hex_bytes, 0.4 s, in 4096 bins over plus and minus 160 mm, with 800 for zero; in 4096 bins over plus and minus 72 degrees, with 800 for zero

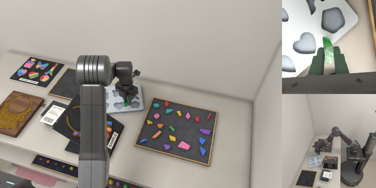R -86 1009 888, 0 100 -1, 83 -1 -55, 16. Base. Camera 1084, -1 73 68, 100 2 0

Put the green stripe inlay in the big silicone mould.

7AD608938803806843E74800800800
